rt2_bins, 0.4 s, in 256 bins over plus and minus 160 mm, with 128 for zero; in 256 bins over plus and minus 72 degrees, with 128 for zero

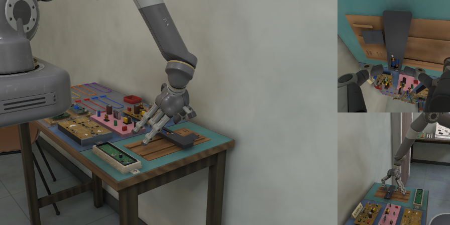R 642 223 57, 18 44 -88, -98 3 -18, 48, tips 0 -37 158, 30 125 157, 0 35 160, -30 124 158. Base. Camera -115 -719 521, 59 74 -33, 78 -62 1

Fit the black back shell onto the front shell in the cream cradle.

0 130 128 108 121 144 130 173 128 128 128 128 128 128 128 128 128 128 128 128 128 128 128
